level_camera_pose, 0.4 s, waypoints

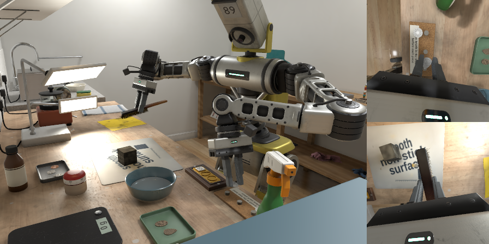R -181 285 1152, -24 96 -17, -59 -1 81, 24. L 139 377 704, 12 94 -32, -94 0 -33, 21. Base. Camera 1324, 0 29 96, 100 0 0
R455571538476596483441499581024 L535594426512594468406500467021 B500500500

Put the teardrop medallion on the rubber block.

R455571538476596483441499581000 L514585443495594466401500516000
